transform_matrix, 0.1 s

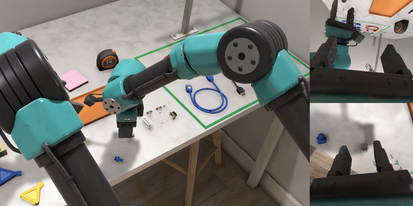R 647 94 53, 0 0 -100, 97 -23 0, 46. L 679 246 181, 18 -75 -64, 97 23 0, 88. Camera -127 389 990, 63 -31 -71, -36 -93 9
right matrix: 0.233 0.972 0.005 0.647 0.972 -0.233 0.001 0.094 0.002 0.005 -1.000 0.053; gripper: 0.046
left matrix: -0.146 0.973 0.179 0.679 0.623 0.231 -0.747 0.246 -0.768 0.002 -0.640 0.181; gripper: 0.088

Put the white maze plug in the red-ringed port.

right matrix: 0.234 0.972 0.006 0.648 0.972 -0.234 0.001 0.092 0.002 0.005 -1.000 0.050; gripper: 0.036
